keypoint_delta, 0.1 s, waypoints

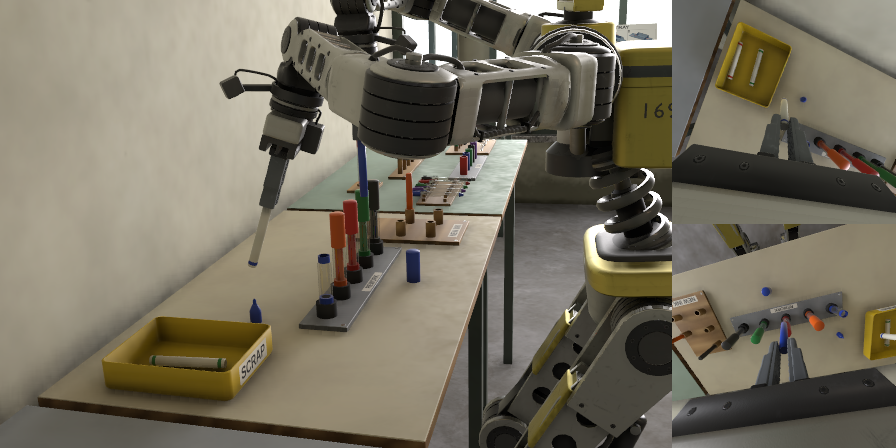R 29 202 1222, 1 100 0, -29 1 -96, 12. L -102 250 1015, -32 95 6, 12 -2 99, 12. Base. Camera 464, -1 28 96, 100 5 0

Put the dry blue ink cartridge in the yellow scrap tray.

R486499471495501488502500510 L495523473470487496472486519 B500500500
